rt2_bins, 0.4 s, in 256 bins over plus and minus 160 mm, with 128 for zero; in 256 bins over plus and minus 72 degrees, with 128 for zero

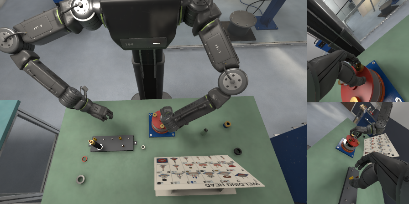R 341 -222 205, 0 0 -100, 26 97 0, 37, tips 12 15 105, 20 64 105, 5 64 106, -9 34 55, -18 33 50. L 320 110 116, -1 0 -100, 100 7 -1, 36, tips 13 -16 104, 20 -67 106, 4 -62 105, -8 -34 55, -18 -33 51. Base. Camera 651 36 936, -46 -1 -89, 2 100 -2

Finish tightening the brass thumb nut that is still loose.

0 128 128 128 128 128 128 139 128 128 128 128 128 128 128 128 128 128 128 128 128 128 128 128 125 129 128 128 102 192 128 128 128 128 131 126 128 128 128 128 128 128 128 128 128 128 128 128
